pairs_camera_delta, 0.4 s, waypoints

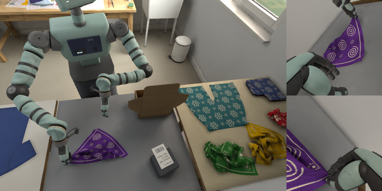R -400 342 821, -6 59 81, 16 80 -57, 0, tips 13 34 103, 17 46 104, 4 47 104. L -232 104 933, -6 59 81, -14 -81 58, 28, tips 13 -19 105, 18 -59 105, 3 -59 105. Base. Camera 1704, 6 -59 -80

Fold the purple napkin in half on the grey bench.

R: position x=-6 y=-1 z=+0 rotation rx=-0.5 ry=+0.4 rz=+0.9 thumb thumb_x=+0 thumb_y=+4 thumb_z=-1 index index_x=+0 index_y=-3 index_z=-1 middle middle_x=+0 middle_y=-1 middle_z=+0 | L: position x=-4 y=+9 z=+0 rotation rx=-0.2 ry=+0.0 rz=+0.0 grip=+1 thumb thumb_x=+0 thumb_y=+0 thumb_z=+0 index index_x=+0 index_y=+1 index_z=+0 middle middle_x=+0 middle_y=+1 middle_z=+0 | base forward=+0 left=+0 turn_left=+0.0
